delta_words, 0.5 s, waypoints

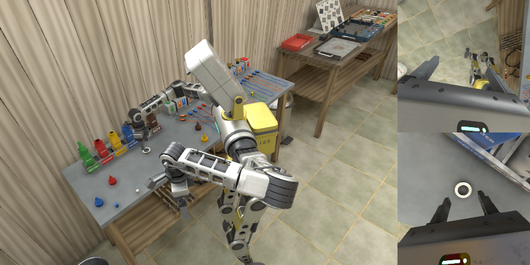R -410 1033 1131, 1 100 1, 8 -1 100, 64. L -119 735 520, 0 100 0, -17 0 98, 110. Base. Camera 1095, -6 65 76, 100 9 0

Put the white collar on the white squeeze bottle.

R left 1 down 48 near 1 tipaway 0 B500500500
